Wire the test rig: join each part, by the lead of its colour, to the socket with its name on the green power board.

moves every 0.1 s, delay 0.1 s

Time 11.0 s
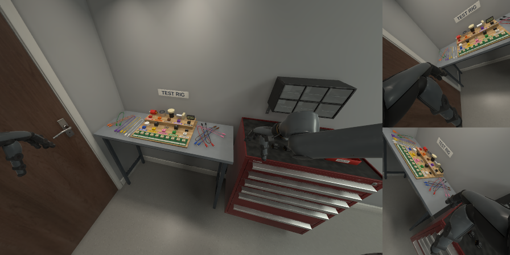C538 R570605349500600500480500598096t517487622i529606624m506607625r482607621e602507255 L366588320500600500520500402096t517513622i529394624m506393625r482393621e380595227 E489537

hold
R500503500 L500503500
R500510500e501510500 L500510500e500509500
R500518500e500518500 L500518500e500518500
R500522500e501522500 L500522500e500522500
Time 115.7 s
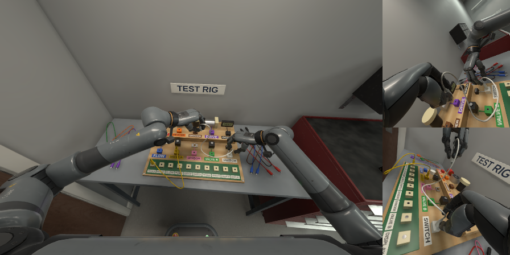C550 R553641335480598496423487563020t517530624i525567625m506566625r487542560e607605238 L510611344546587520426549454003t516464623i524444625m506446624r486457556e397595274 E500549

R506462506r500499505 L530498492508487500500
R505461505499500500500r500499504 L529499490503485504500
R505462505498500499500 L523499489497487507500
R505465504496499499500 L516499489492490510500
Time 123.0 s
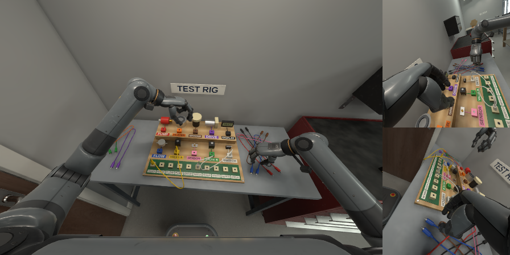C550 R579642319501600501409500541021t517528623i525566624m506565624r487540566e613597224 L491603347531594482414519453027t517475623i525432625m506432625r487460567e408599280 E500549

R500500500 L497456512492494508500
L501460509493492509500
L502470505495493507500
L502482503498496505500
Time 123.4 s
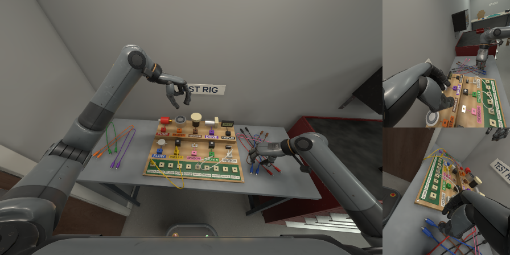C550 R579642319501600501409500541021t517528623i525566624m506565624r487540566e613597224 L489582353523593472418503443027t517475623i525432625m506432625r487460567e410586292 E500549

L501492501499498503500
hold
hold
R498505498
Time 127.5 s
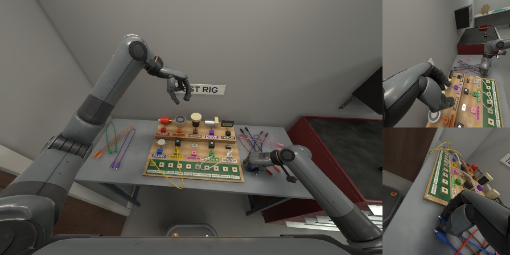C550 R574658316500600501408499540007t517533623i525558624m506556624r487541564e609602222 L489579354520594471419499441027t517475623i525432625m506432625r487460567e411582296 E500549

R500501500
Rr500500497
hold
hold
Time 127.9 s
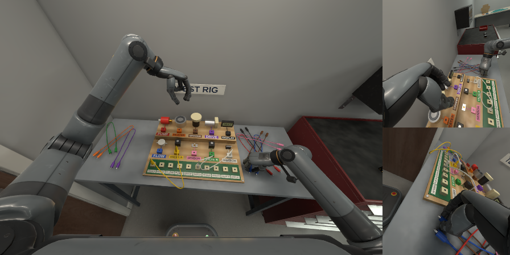C550 R574658316500600501408499540007t517534623i524558624m506556624r487541560e609602222 L489579354520594471419499441027t517475623i525432625m506432625r487460567e411582296 E500549

R500498500r500501498 Lt500505500i500495500m500495500
R500493500499501500500
R501487501498503501500
R502481502497504502500r500501499 Lm500498500
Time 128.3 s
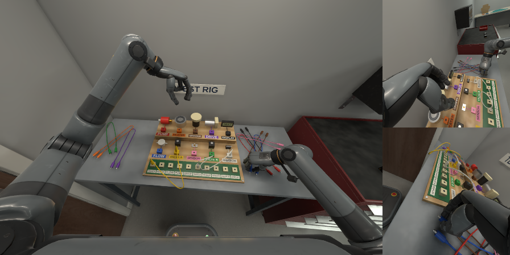C550 R574656316500600500409500541007t517534623i524558624m506556624r487541558e610601222 L489579354520594471419499441035t517479623i526428625m506428625r487460567e411582295 E500549

R503474502495506503500
R504468502493508504500
R505462502491509504500
R506457502491510505500
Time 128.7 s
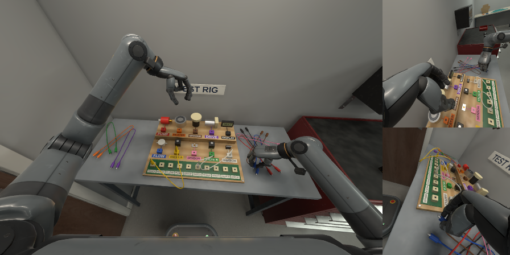C550 R576644317494599491414499550007t516534623i524558624m506557625r487542557e612599223 L489579354520594471419499441037t517480623i526427625m506427625r487460567e411582295 E500549

R506453503491511507500
R507450503490512508500
R507449502490511508500
R507448502491510509500
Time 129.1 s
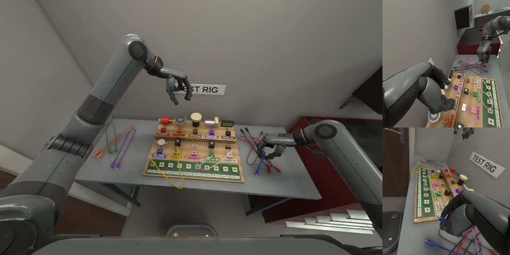C550 R578623317482596480423499564007t516534623i524558624m506557625r487542557e615595226 L489579354520594471419499441037t517480623i526427625m506427625r487460567e411582295 E500549

R507448502492510510500
R508448501493510511500
R508448501493509512500
R508448501494508513500
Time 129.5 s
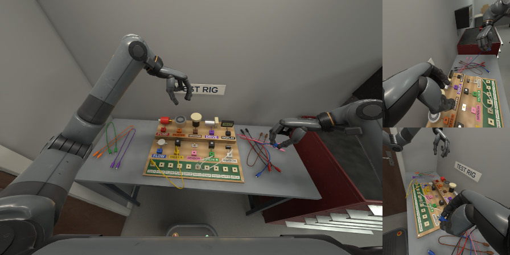C550 R581600318464589473434496575007t516534623i524558624m506557625r487542557e618591230 L489579354520594471419499441037t517480623i526427625m506427625r487460567e411582295 E500549

R507449501495507513500
R507449501495506514500
R508449501495506514500
R507449501496505514500
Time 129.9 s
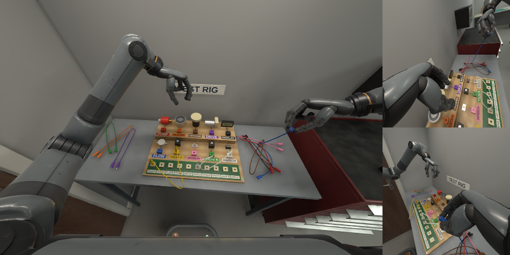C550 R583580318446579471443491581007t516534623i524558624m506557625r487542557e619588235 L489579354520594471419499441037t517480623i526427625m506427625r487460567e411582295 E500549

R507449501497504513500
R507449501497503513500
R506450501498502513500
R505449501498501512500
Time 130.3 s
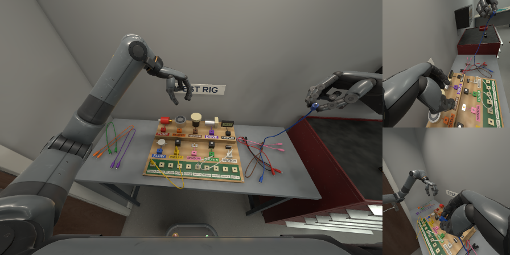C550 R586554318428563471451484586007t516534623i524558624m506557625r487542557e621584241 L489579354520594471419499441037t517480623i526427625m506427625r487460567e411582295 E500549

R504449502498500511500e505481514
R503449502499499510500e505478514
R502448501500499509500e504476517
R501448502499499507500e503474516
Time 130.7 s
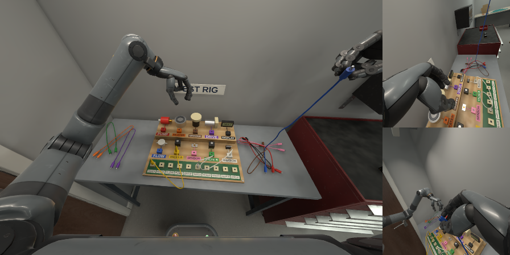C550 R587531319419551470454478586007t516534623i524558624m506557625r487542557e623575248 L489579354520594471419499441037t517480623i526427625m506427625r487460567e411582295 E500549

R499449502499499506500e503469516
R497449503499498505500
R495454503499498504500
R494460503500499503500
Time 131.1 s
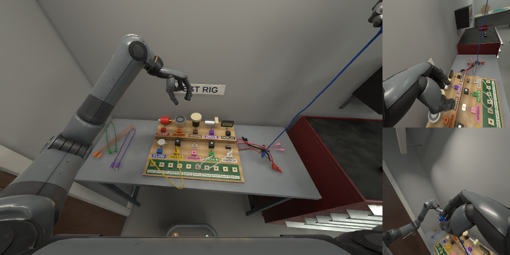C550 R587508320416543467453475585007t516534623i524558624m506557625r487542557e624562255 L489579354520594471419499441037t517480623i526427625m506427625r487460567e411582295 E500549

R495468502500500502500
R495474502499500501500
R496482502499500501500
R497488501
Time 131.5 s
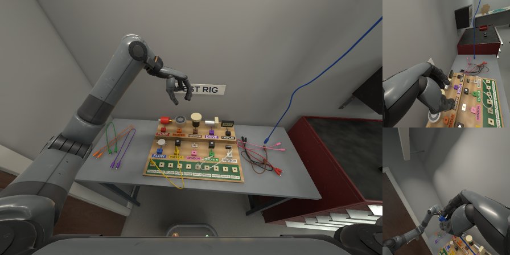C550 R584495321416541466453475585007t516534623i524558624m506557625r487542557e623552260 L489579354520594471419499441037t517480623i526427625m506427625r487460567e411582295 E500549

R499494500
hold
R500500500
hold
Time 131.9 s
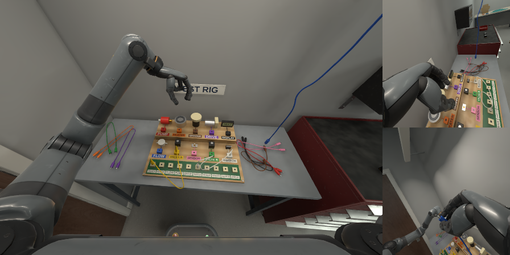C550 R584493321415541466454475585007t516534623i524558624m506557625r487542557e623550262 L489579354520594471419499441037t517480623i526427625m506427625r487460567e411582295 E500549

hold
hold
hold
hold
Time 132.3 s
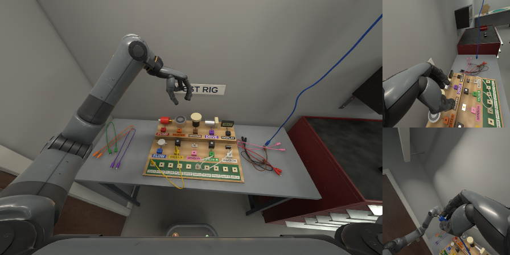C550 R584493321415541466454475585007t516534623i524558624m506557625r487542557e623550262 L489579354520594471419499441037t517480623i526427625m506427625r487460567e411582295 E500549

hold
hold
hold
R498497500
